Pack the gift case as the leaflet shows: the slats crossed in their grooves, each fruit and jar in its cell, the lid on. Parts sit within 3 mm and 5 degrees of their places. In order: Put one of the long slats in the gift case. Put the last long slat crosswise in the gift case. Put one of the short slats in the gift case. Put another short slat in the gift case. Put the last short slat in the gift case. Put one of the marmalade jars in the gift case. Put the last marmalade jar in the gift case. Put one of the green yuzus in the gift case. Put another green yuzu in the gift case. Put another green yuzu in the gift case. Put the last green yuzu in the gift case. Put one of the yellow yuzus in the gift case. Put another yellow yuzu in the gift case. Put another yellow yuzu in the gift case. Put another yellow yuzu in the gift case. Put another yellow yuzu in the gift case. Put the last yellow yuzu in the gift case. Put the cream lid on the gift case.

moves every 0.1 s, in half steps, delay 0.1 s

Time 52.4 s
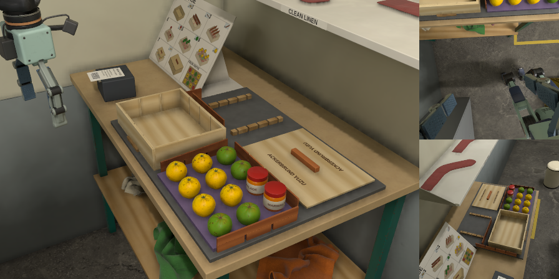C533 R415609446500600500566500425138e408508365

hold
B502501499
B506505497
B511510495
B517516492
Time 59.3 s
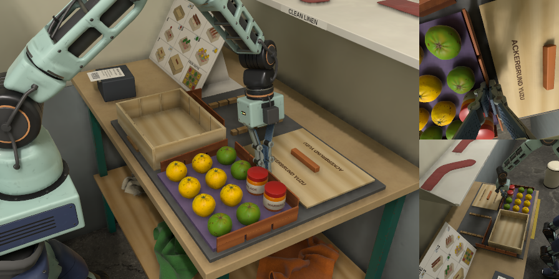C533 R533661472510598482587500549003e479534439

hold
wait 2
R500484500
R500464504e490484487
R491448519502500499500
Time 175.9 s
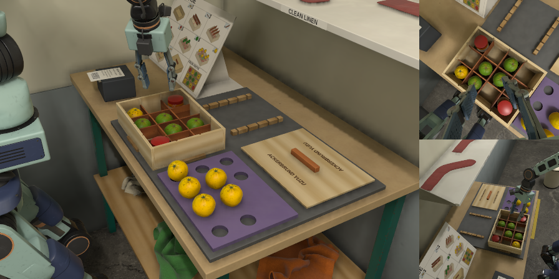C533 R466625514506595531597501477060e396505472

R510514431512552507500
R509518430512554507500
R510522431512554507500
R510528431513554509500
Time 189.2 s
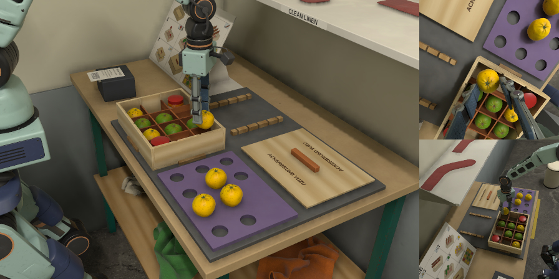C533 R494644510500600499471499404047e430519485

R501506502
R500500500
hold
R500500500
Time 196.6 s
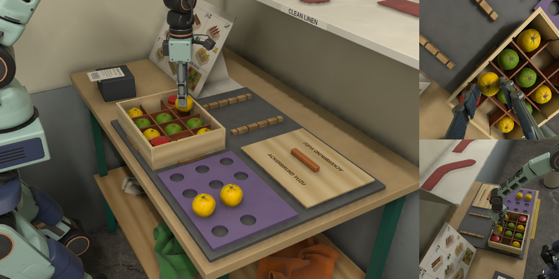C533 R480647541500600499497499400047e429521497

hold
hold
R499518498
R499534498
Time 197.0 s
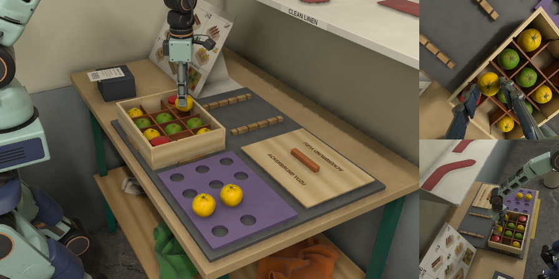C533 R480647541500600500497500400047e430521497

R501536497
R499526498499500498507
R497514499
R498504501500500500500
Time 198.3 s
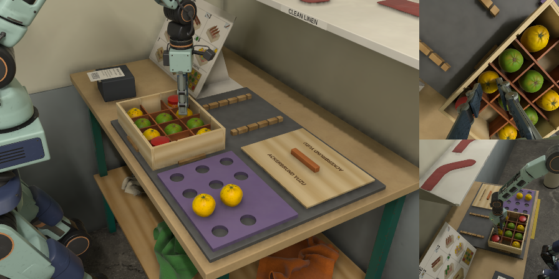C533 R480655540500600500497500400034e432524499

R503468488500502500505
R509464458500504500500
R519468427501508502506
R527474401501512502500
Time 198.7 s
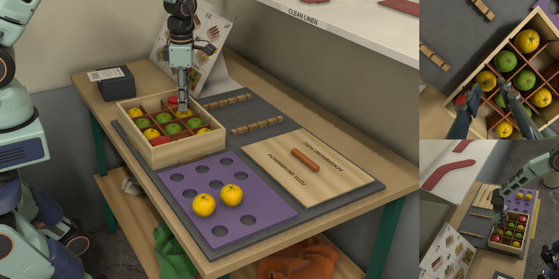C533 R480649536500600500496500400039e430521496

R531478386500514500509
R536482377500514500500
R538486378501514497511
R541490379502516495500
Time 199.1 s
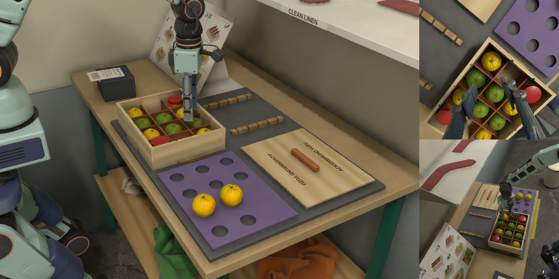C533 R488644509500600501485501401055e427516482

R543492383503518492504
R549496382502518490500e504502452
R551502381501518488500e510508451
R545508384500516491500
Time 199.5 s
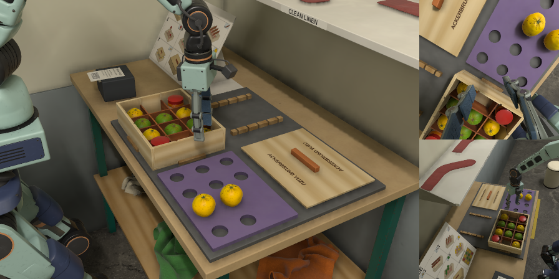C533 R498642483507600503472505404063e428517471

R545512384496514491500
R542516386496514491500
R539520394497514493500
R528524418497512495500
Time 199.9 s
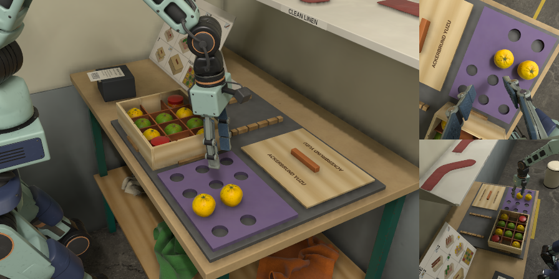C533 R508645458513599501461506408063e433521462

R518524454497508495500
R508516479
R501506493497502499500
hold
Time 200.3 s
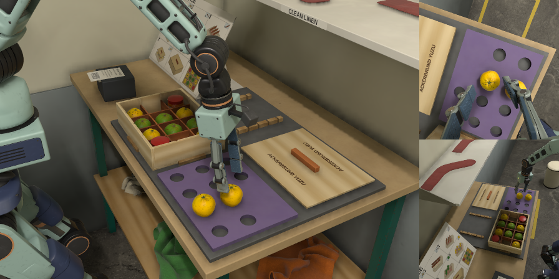C533 R511649448516599499457506410063e435523460

hold
R500512504
R500524504
R502528504
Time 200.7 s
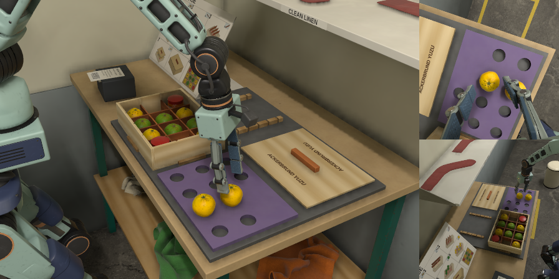C533 R511650448516599498457505410063e436524460

R501528502
R501528502
R500524500
R500512500
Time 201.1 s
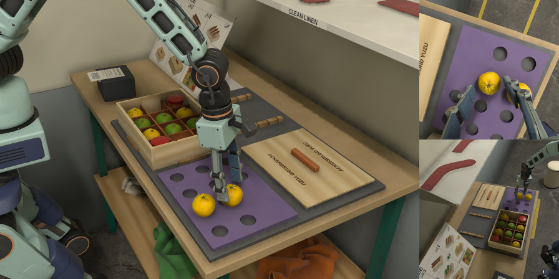C533 R511657449515599498457505410063e439526460

hold
hold
R500500500500500500481
hold
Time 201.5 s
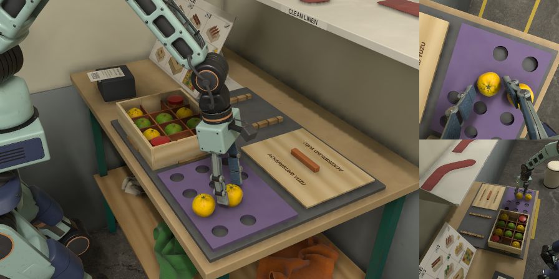C533 R511658449516599498457505410063e440527460

hold
hold
hold
hold
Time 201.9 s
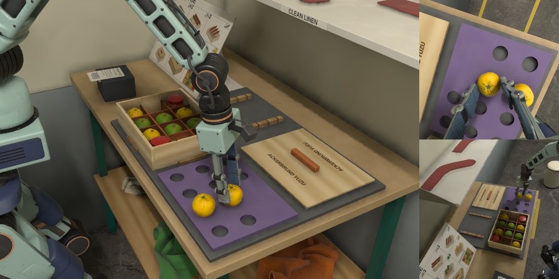C533 R511658449516599498457505410048e440527460

hold
R500500500500500500496
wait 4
R499482503
R496462506
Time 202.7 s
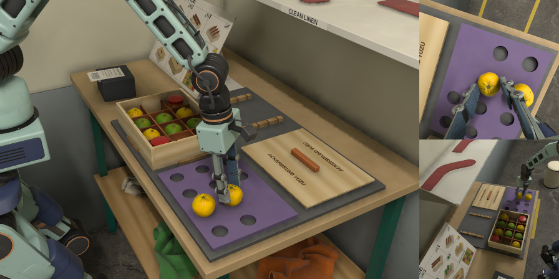C533 R511658449515599498457505410047e440527460

R484446527501502502500
R472444553502502504500
R458452579500502504500
R447464595500502504500
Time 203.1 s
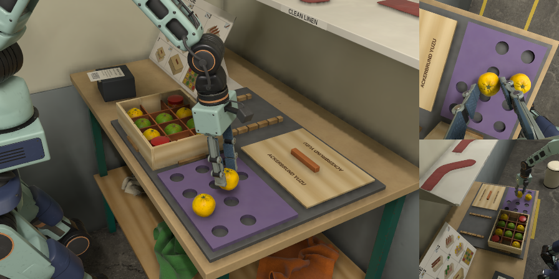C533 R507647457514599499456505411047e430519467

R445474601500502504500
R444480603503502505500e461476534
R443484604503502505500
R443486604501504506500
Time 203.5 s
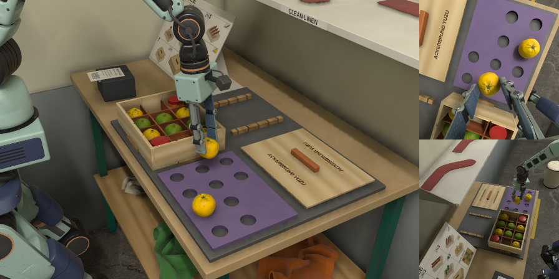C533 R496642477512599499454504411047e423514474

R442488607501504506500
R443490604503502505500
R443490604503502507500
R443492604
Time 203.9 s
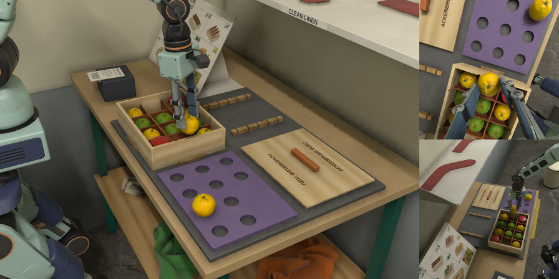C533 R482639502508600499452503413047e414510484

R443494606503502505500
R443496604501504506500
R443502604501504506500
R444508603503502505500
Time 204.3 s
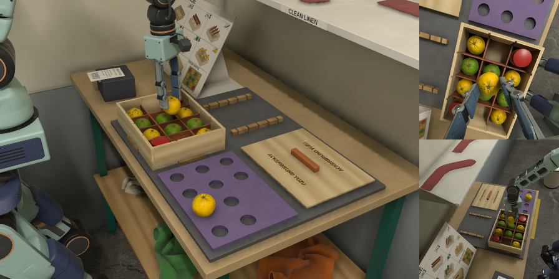C533 R471638522504600499450501414047e412510489

R446520598502502504500
R453530584502502504500e519518535
R469538556
R486536526
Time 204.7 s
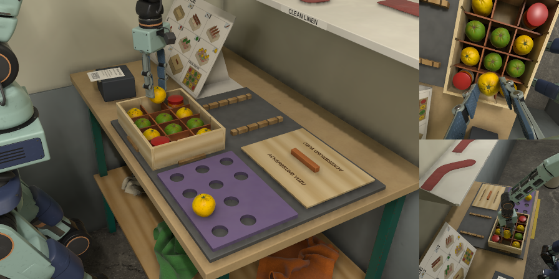C533 R458643545501600499448499415047e415514499

R493522510503500501500
hold
hold
hold
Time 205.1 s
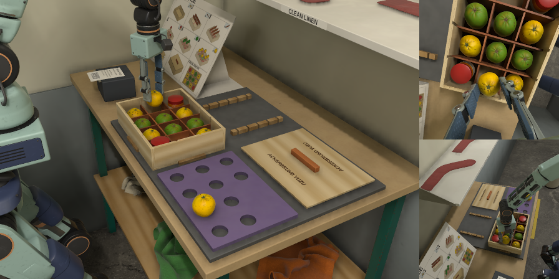C533 R457647547500600500448500415047e416515501

R501510497
R500522496
R499528498
R500526500
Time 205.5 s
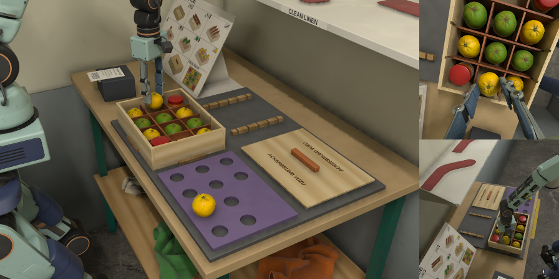C533 R457650547500600500448500415047e418516502

R500522500
R500518500500500500510
R500508500500502500507
hold
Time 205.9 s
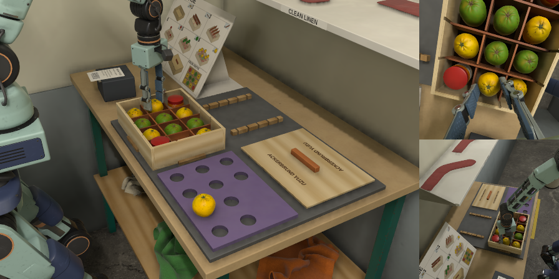C533 R457655547500600500448500415048e420518504

R500500500500500500500
R500500500500500500480
hold
hold
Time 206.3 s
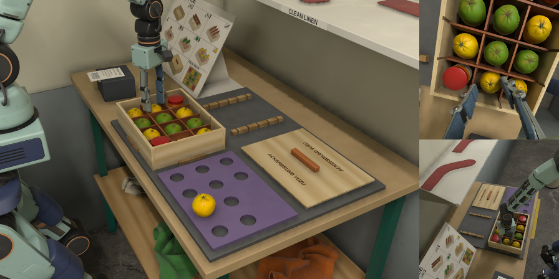C533 R457655547500600500447500415048e420518504

hold
hold
hold
R502482499500496500504
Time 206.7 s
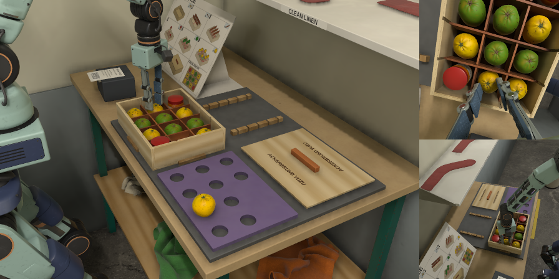C533 R457655547500600500447500415034e420518504

R506464493500492500500
R516454468500484500500
R530456442500476500494
R542464421500468500500
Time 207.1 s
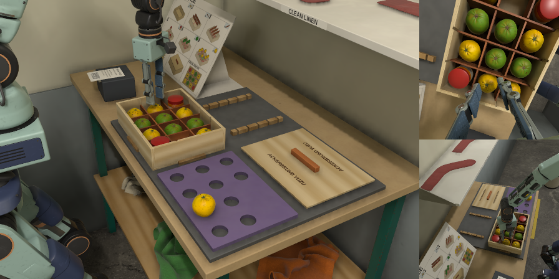C533 R460646540500600500458500409036e417514497

R550476408500464500500
R550492404498464501500
R547508412498466501500
R533522438498474501500
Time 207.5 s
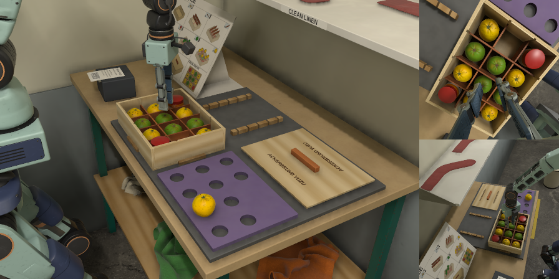C533 R471644520500600500483500401032e418512487

R518528467500482500500
R506520489499490498500
hold
R500500500
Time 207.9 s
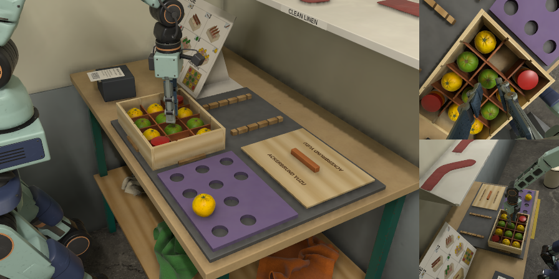C533 R473648516500600500492500400032e421514485

hold
R501498497500500500504
R505486487500504500500
R509476467499508498509
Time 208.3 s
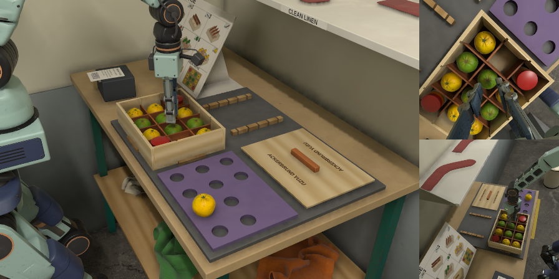C533 R473647515500600500491500400034e421514485

R520472438500510496500
R526474413502510495509
R529480396502512495500
R531486391500514496514
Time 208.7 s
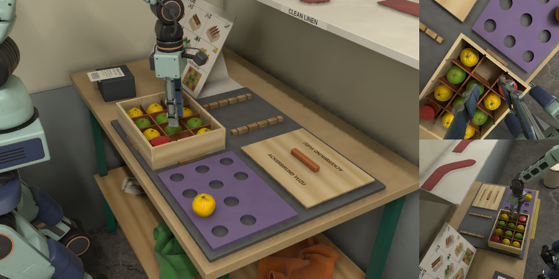C533 R479641497504600501482502402050e415510478

R533492392499514494500
R533498392499514494507
R533504390499516494500
R532508393499516494500
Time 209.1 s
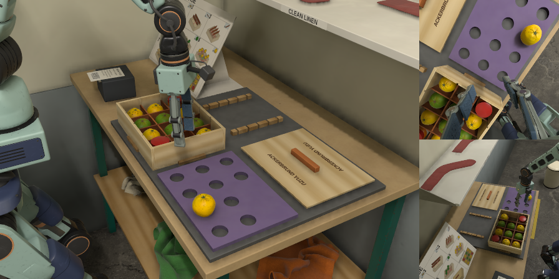C533 R486640473508600501471503404063e416511471

R532514393499514494500e520512458
R531518391499514494500
R530524398499514494500
R527526410499512494500
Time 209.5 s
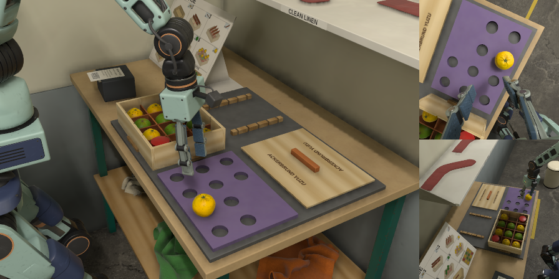C533 R493644450513599500461505408063e422514462

R519528436497510495500
R511526462498508496500
R504516485
hold
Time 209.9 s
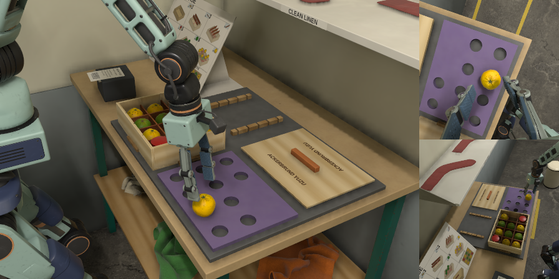C533 R495649440515599499456506410063e426517457

R500500500
hold
R500502500
R499512503
R499524503
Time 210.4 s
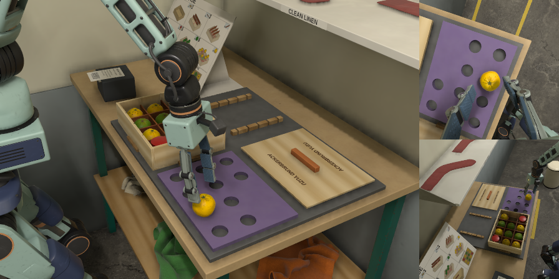C533 R496649440515599499456505410063e426518457

R501528502
R500528500
R498528501
R500524500
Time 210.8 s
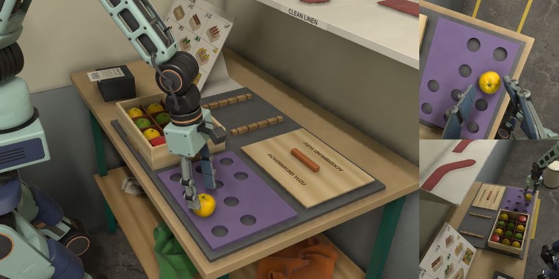C533 R496656440515599499456505410063e430521456

R500514500
hold
hold
R500498500500500500481
hold
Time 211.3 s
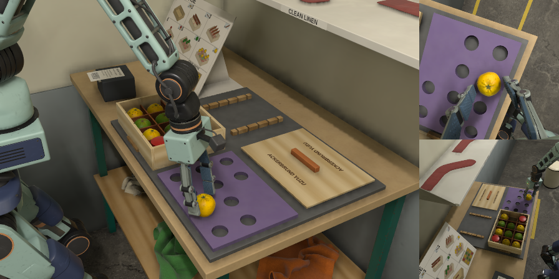C533 R495658440515599499457505410063e431522455

hold
hold
hold
hold
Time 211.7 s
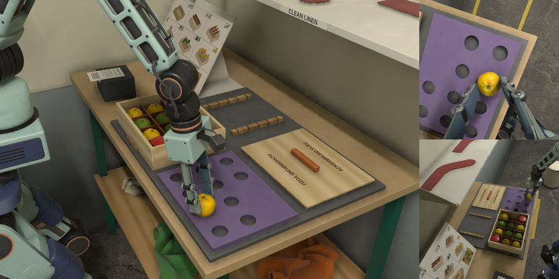C533 R495658440515599499457505410048e431522455

hold
R500500500
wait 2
R499482503
R497464512
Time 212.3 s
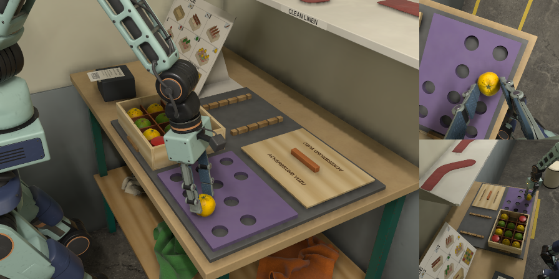C533 R496658440515599499457505410047e431522455

R490452544502502504500
R483448576503504505500
R476450600503504507500
R470456611504504509500
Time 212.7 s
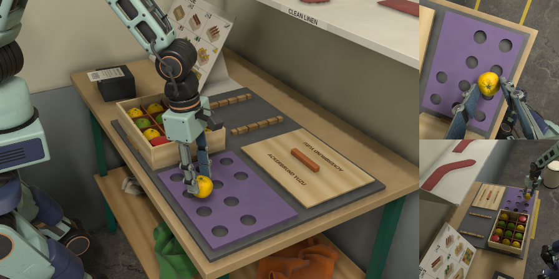C533 R494649449513599499455506411047e425516462

R471464617505504511500
R473470621504506514500
R473480623501506513500
R474490620500504509500
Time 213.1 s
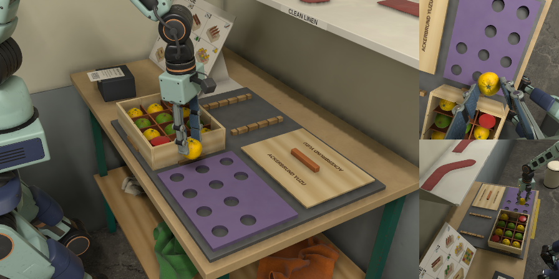C533 R487640474506600501451504413047e418512473

R476508610501504506500e507504530
R480524595500504504500
R489538561499504503500
R494540529
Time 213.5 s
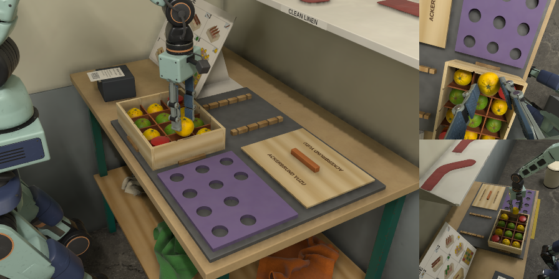C533 R482642498500600500448500414047e420513481

R498526510
hold
hold
hold
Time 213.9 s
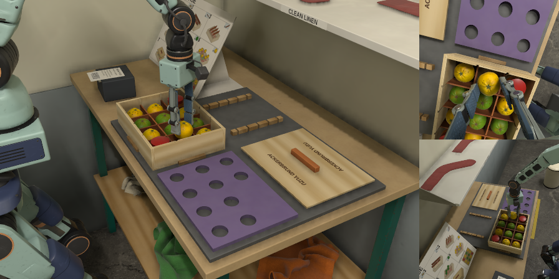C533 R481647502500600500447500415047e423515483

hold
R498516501
R496534502
R498538501
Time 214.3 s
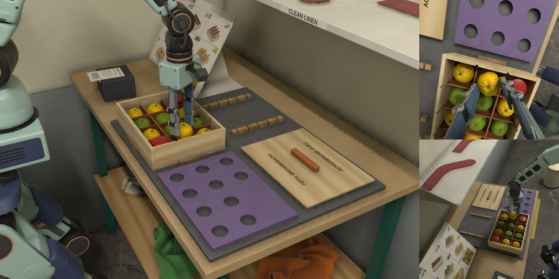C533 R481651503500600500447500415047e426516484

R501528502500500500510
R498514501500500500507
R500504500
hold
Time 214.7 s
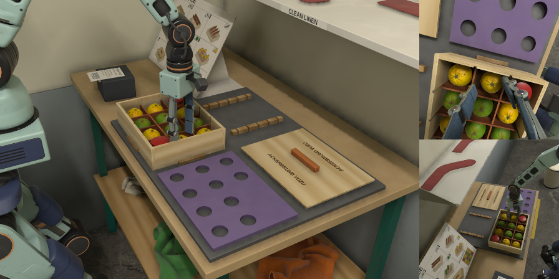C533 R481655503500600500447500415055e428518485

R500500500
R500500500500500500480
hold
R500500500
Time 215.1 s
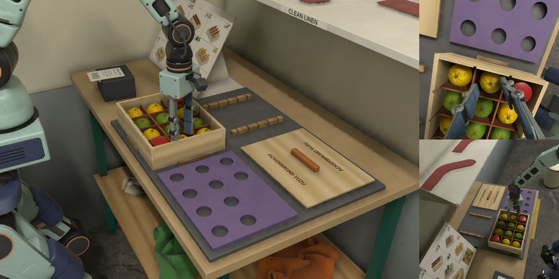C533 R481655503500600500447500415043e428518485

hold
hold
hold
hold
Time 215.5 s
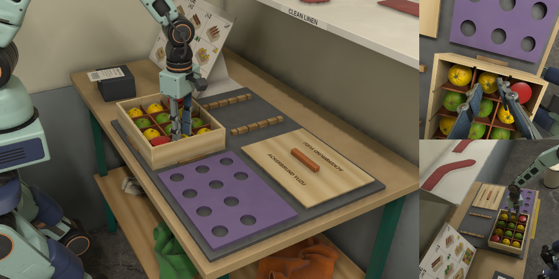C533 R481655503500600500447500415034e428517485

hold
R500490500500504500504
R503480501500510500500
R508472503500526500500
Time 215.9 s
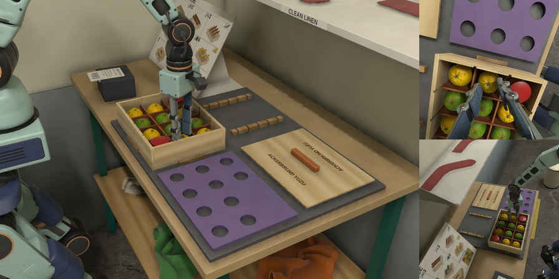C533 R481653503500600500445500416037e427517485

R516470506499542498497
R527472511499552498500
R535478514499556498500
R542492518502558499500
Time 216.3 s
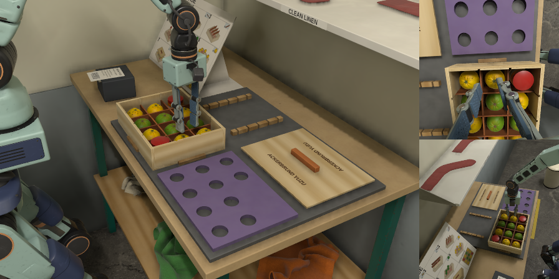C533 R487647505501600499418500443035e425516488

R543504517502558499500
R537518514501558502500
R530526512501556502500
R519526509500544500500e524520513
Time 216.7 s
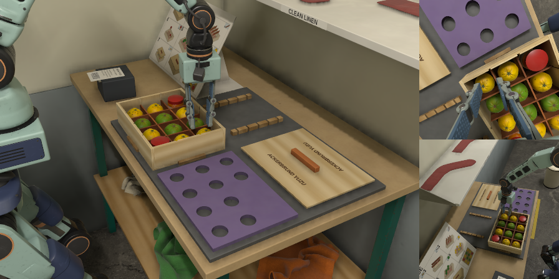C533 R495650508500600500401500484035e432522494

R508522503500530500500e514512507
R500520500500514500500
R500520500499504498500
R503512501
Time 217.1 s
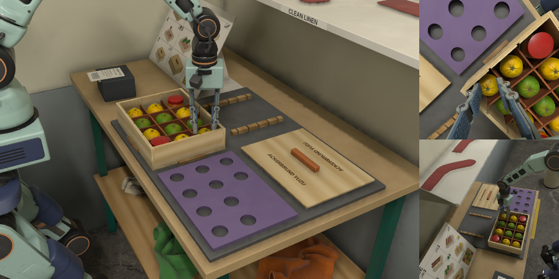C533 R496654509499600500400499497035e434524495

R502506499
R502504499
R502502499
R502502499
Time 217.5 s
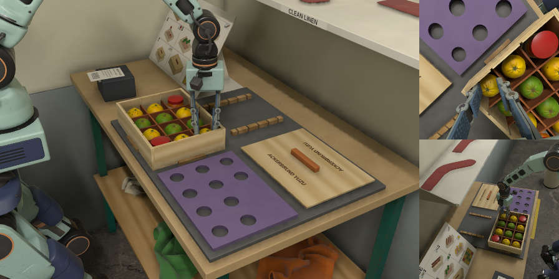C533 R497655509500600500400500498035e435524495

hold
hold
R498488501501502502503
R492476502501506502500
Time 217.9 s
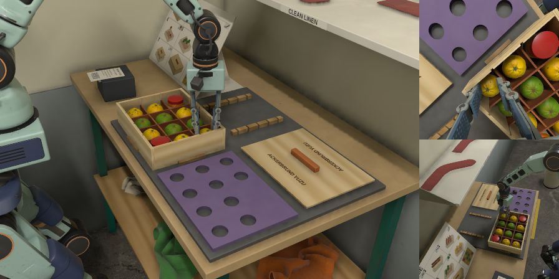C533 R497654509500600500400500498035e434524495

R471468498503516501500
R446472492503528501496
R435488479500538500500
R440508471497538499500
